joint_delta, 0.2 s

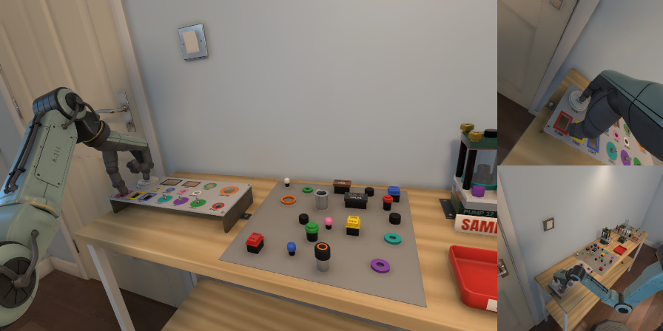R joints -55 8 119 -18 -91 24, 413 393 73, 4 3 -100, 91 42 5, 39, tips 19 16 149, 19 96 150, 8 52 89, -13 48 80. Torso joints 588. Camera 244 -344 333, 57 74 -35, 76 -64 -12

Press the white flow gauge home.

R531519522525444463494t500504500i501495500m500500500r500500500
